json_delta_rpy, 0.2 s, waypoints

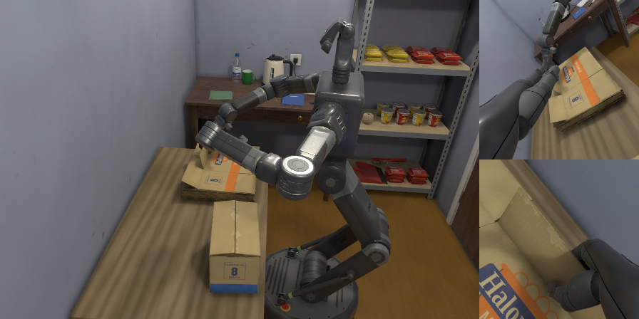R 569 -156 84, 0 0 -100, 88 48 0, 0, tips 18 38 123, 22 57 126, 3 50 125, -12 47 121, -27 51 109. L 375 295 317, 4 -18 -98, -21 96 -19, 28, tips 55 -104 74, 27 -143 97, 4 -151 106, -17 -145 98, -40 -123 85. Base. Camera 17 1464 1042, 20 -84 -51, -97 -25 3

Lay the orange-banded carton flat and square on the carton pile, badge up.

{"right": {"position": {"x": -0.1, "y": 0.1, "z": -0.3}, "grip": 0.39, "thumb": {"thumb_x": -2.5, "thumb_y": -19.3, "thumb_z": 1.1}, "index": {"index_x": -1.0, "index_y": 18.4, "index_z": -1.6}, "middle": {"middle_x": 0.2, "middle_y": 20.9, "middle_z": 0.0}, "ring": {"ring_x": -0.1, "ring_y": 23.9, "ring_z": 0.7}, "little": {"little_x": -0.1, "little_y": 23.4, "little_z": 0.0}}, "left": {"rotation": {"roll": 0.1, "pitch": -0.2, "yaw": -0.1}, "grip": 0.28, "thumb": {"thumb_x": 0.3, "thumb_y": 0.1, "thumb_z": 0.0}, "index": {"index_x": 0.0, "index_y": 0.0, "index_z": 0.1}, "middle": {"middle_x": 0.0, "middle_y": -2.6, "middle_z": -3.4}, "ring": {"ring_x": -0.4, "ring_y": 0.1, "ring_z": 0.0}}, "base": {"forward": 0.0, "left": -0.3, "turn_left": 0.0}}
